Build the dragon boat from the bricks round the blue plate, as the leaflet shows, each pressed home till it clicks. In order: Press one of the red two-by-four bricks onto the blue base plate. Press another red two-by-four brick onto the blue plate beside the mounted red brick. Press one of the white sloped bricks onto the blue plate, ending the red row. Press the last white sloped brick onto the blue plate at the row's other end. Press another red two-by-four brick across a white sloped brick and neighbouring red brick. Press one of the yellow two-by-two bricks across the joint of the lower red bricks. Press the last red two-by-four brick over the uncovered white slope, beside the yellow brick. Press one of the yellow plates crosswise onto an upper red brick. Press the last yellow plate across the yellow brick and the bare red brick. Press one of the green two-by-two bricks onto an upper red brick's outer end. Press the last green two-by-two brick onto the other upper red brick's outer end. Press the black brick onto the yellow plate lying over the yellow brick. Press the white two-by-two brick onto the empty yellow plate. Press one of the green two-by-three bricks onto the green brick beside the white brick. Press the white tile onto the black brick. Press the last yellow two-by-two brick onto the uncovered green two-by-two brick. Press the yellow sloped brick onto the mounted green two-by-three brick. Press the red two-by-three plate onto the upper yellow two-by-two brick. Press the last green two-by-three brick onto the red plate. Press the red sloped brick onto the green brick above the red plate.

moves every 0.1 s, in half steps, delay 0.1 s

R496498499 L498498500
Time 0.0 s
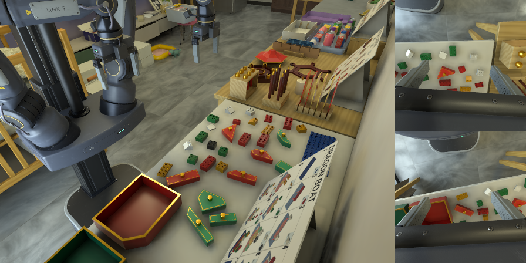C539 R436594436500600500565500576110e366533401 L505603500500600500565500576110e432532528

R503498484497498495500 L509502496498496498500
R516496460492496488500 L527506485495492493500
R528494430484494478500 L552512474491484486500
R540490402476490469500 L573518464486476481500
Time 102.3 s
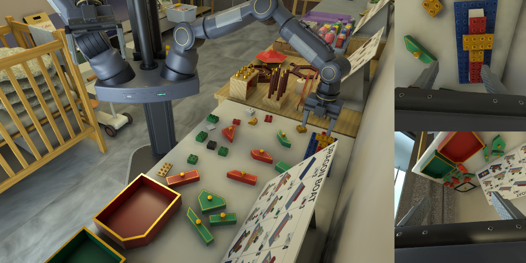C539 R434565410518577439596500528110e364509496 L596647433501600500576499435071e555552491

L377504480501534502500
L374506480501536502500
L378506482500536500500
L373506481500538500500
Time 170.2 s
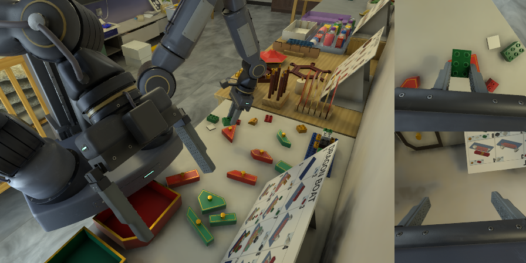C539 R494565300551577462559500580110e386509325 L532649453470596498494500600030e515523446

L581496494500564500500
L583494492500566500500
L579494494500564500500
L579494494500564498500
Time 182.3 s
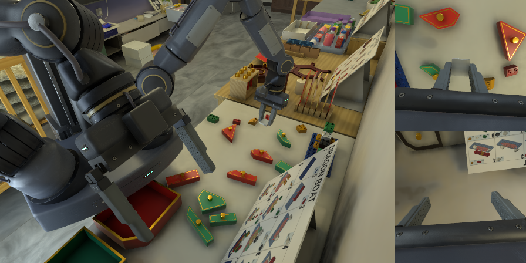C539 R494565300551577462559500580110e386509325 L566648445492599491425500566031e524529438

L614488448500484500500
L616488446498484500500
L612490448498484498500
L602494453500486498500
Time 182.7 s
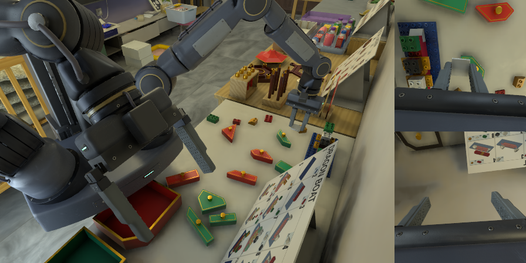C539 R494565300551577462559500580110e386509326 L591646433492599490417499556031e535541431

L589498458500488498500
L562510470500492498500
L533518486
L512514497
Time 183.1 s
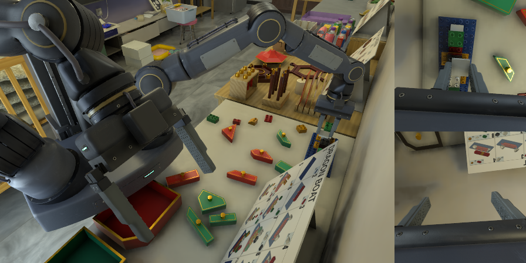C539 R494565300551577462559500580110e386509326 L608647425493599489413499550031e543554426

L502504500500498498500
hold
hold
hold
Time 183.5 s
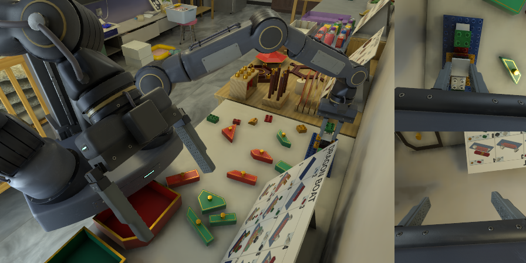C539 R494565300551577462559500580110e385509326 L609648425494599489413500549031e543555426

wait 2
L496496502
hold
L498496500
hold
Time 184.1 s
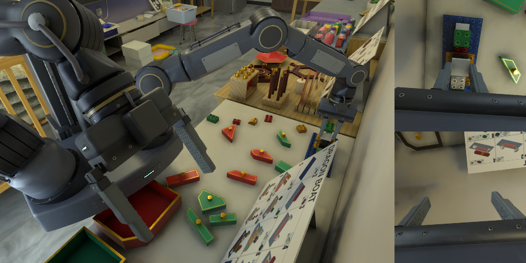C539 R494565300551577462559500580110e386509326 L609648425494599489413500549031e543554426

hold
L498510500
L498522500
L498520502
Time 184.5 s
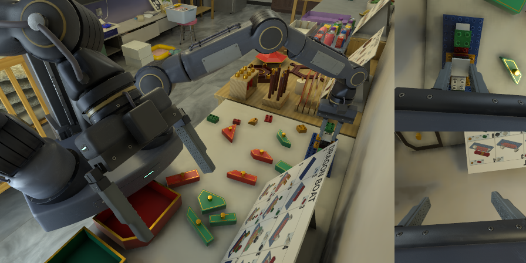C539 R494565300551577462559500580110e386509326 L609651425494599490413500549031e543556426

L498510500
L496502500
L496500500
L498502500
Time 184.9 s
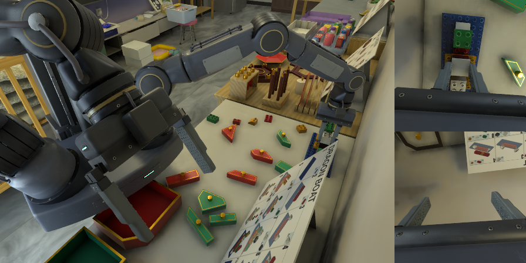C539 R494565300551577462559500580110e386509326 L609653425494599489413500549031e544557426

L498504500
L498506500
L498512500
L498516500
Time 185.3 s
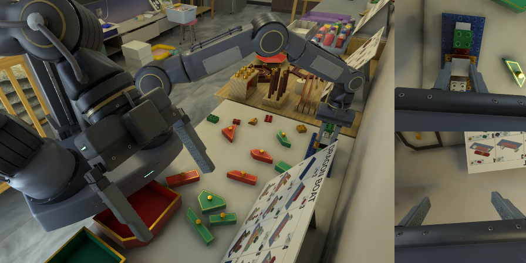C539 R493565300551577462559500580110e386509326 L609653425494599489413500549031e544558426

L498518500
L498516500
hold
hold
L498506500
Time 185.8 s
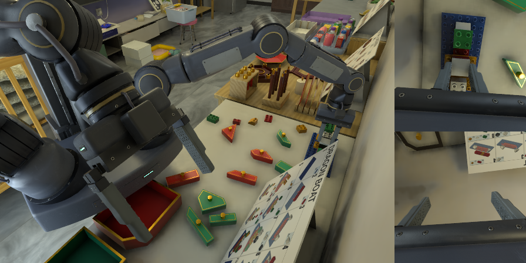C539 R493565299551577462559500580110e386509325 L609654425494599489413500549031e544558426

L498498500500500500513
L498496500
hold
hold
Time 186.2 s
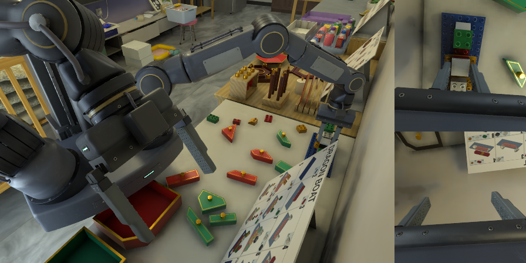C539 R494565300551577462559500580110e386509326 L609654425493599489413499549044e544558426

hold
hold
L498474500
L496450502
L487440511502490498500
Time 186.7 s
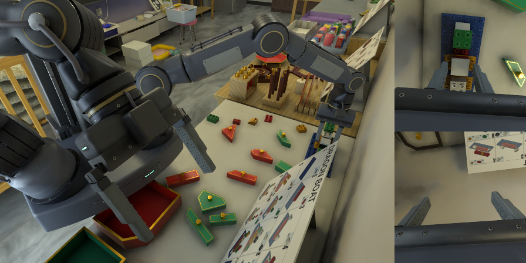C539 R494565300551577462559500580110e386509326 L610650425494599489413500549044e543555426

L474450524504480498495
L459474545504470498500
L449502563506462498500
L458524583508454499500
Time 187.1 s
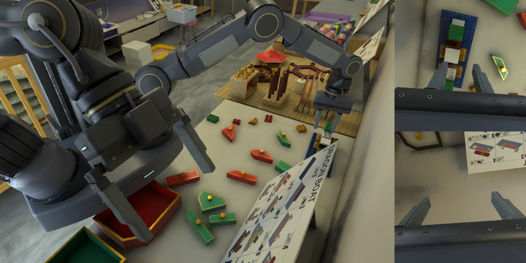C539 R494565300551577462559500580110e386509326 L603643432497600491406500533044e537544429

L477532597510452499500
L501534598510454499500
L517532595508458499500
L521524572506470498500
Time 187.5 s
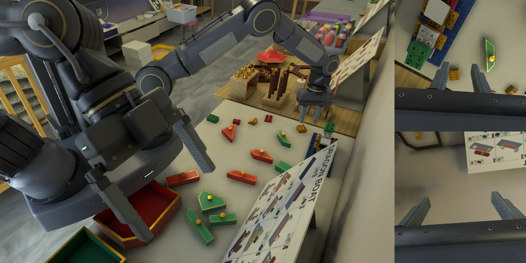C539 R494565300551577462559500580110e386509326 L601650453499600498400499498039e540549434

L517516549504482500500
L508506523
L501500508
hold
